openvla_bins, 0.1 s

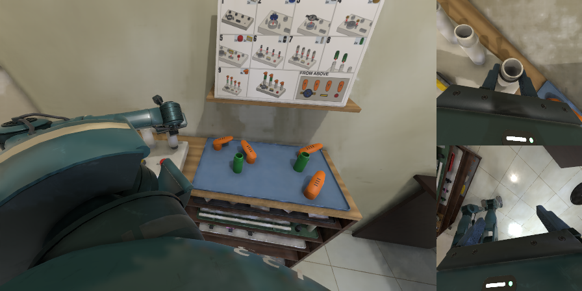R 427 333 34, 0 75 66, 65 50 -57, 110. L -205 -71 650, -32 10 94, 89 -30 34, 40. Base. Head 49 41. Camera 530, 0 -75 -66

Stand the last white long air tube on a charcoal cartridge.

128 128 128 128 128 128 255 128 130 130 128 128 128 71 128 128 128 128 128
